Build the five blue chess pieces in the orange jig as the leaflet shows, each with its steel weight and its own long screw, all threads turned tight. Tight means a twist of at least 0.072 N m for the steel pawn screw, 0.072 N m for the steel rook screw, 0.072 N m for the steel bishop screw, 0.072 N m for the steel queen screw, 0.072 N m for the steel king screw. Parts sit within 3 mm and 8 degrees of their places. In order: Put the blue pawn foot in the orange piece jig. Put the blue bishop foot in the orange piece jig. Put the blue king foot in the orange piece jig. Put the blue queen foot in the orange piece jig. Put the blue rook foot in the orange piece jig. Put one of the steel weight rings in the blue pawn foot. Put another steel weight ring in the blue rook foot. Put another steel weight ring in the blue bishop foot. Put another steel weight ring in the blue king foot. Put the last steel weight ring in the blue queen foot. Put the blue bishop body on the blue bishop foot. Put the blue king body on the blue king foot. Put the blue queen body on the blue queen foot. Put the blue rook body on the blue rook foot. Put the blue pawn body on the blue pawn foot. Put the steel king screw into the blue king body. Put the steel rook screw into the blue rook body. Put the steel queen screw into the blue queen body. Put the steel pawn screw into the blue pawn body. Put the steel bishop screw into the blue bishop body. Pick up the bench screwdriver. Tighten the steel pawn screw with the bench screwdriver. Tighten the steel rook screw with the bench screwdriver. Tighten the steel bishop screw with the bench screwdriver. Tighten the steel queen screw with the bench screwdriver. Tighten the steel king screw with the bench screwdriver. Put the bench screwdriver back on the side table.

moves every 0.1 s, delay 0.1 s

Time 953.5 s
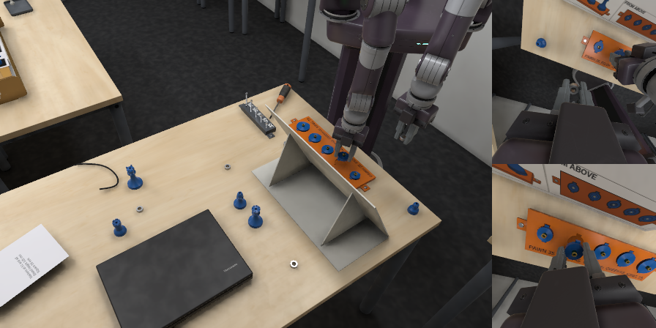C548 R578723459500600500412500547034e579596468 L612687442500600500433500574019e633572476

hold
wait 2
R500505501
R499512502
R499514502500501500500
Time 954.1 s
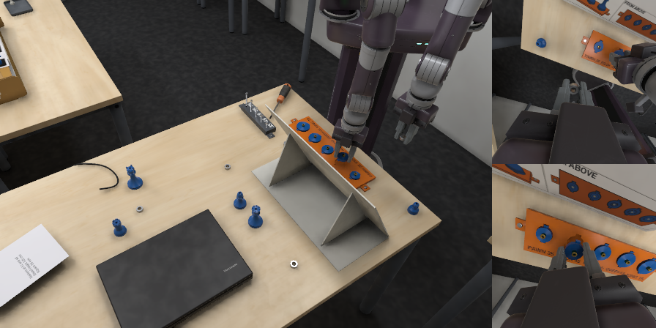C548 R578726460500600500412500547034e578599468 L612687442500600500433500574019e633572476

R499513502
R500510502
R500507501
hold
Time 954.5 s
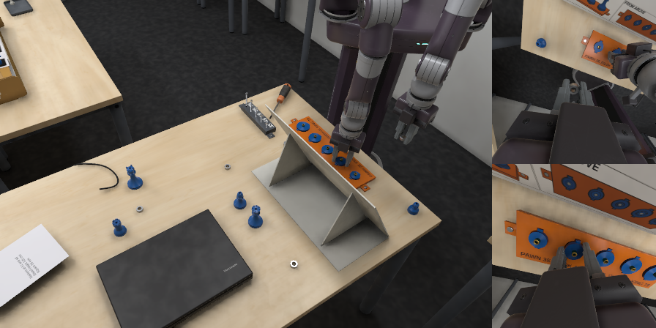C548 R578730460500600500412500548034e578604468 L611687442500600500433500574019e633572476

hold
hold
R500499501500500500510
hold
hold
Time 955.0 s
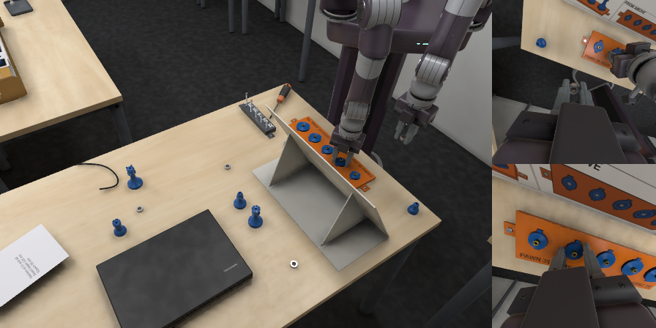C548 R578731460500600500412500548044e578604468 L611687442500600500433500574019e633572476

hold
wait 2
R501489501
R500478501 L500500501
R498464502 L495507502
